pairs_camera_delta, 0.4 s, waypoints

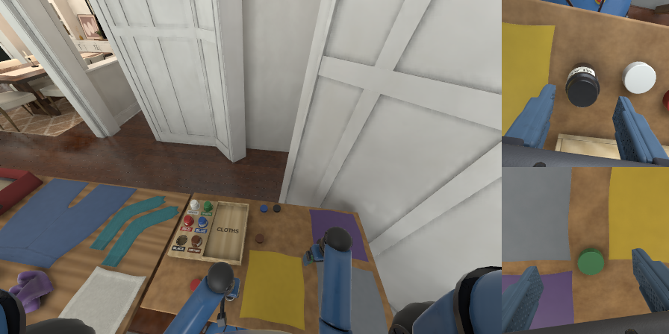R 275 386 686, 0 71 71, -100 2 -3, 94. L -87 473 635, 0 71 70, -99 -11 10, 62. Base. Camera 875, 0 -71 -70

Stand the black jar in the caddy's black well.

R: position x=+0 y=+0 z=+0 | L: position x=+4 y=+32 z=+33 rotation rx=+0.0 ry=-0.3 rz=-0.4 grip=-2 | base forward=+0 left=+0 turn_left=+0.0
